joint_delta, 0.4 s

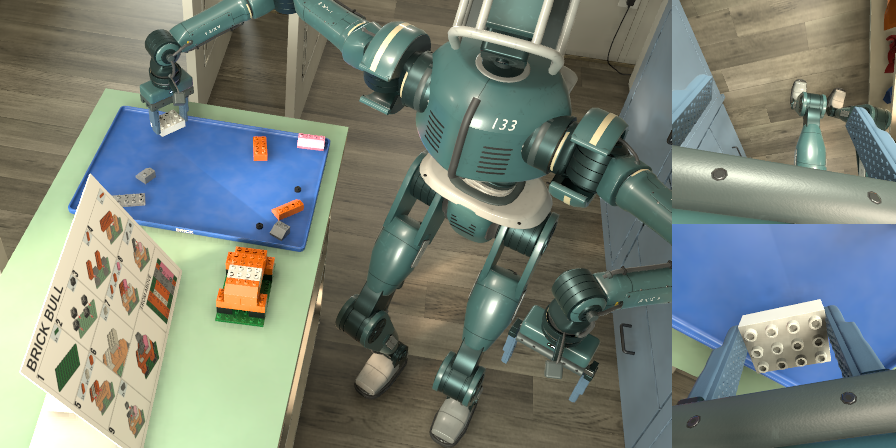R joints 79 108 -95 84 -86 75 -99, 229 -670 67, -1 -1 -100, 97 -26 -1, 62. L joints 108 64 -97 103 100 -97 39, 441 329 220, 0 0 -100, 0 -100 0, 110. Torso joints 365. Base. Camera 1268 391 1335, -59 -34 -74, -56 82 8

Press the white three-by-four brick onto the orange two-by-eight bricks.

R541493563654460597766490 L497501499501498503500500 T503 B500500500
